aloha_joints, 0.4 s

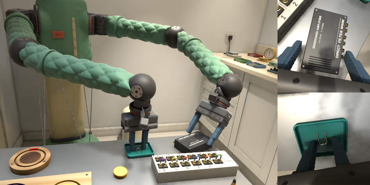R joints 81 -1 -87 43 -99 85 -132, 998 128 16, 0 0 -100, -7 -100 0, 30. L joints 88 36 -106 49 135 -65 101, 1046 345 40, 10 -56 -82, -98 -18 0, 84. Torso joints 613. Camera 1551 -138 428, -85 40 -34, 40 91 5
[1.541, 0.623, -1.850, 0.862, 2.359, -1.139, 1.758, 0.76, 1.416, -0.015, -1.520, 0.758, -1.721, 1.486, -2.301, 0.27, 0.613]

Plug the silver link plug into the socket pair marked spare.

[1.541, 0.624, -1.851, 0.864, 2.355, -1.136, 1.758, 0.27, 1.415, -0.014, -1.519, 0.759, -1.721, 1.484, -2.307, 0.00, 0.613]
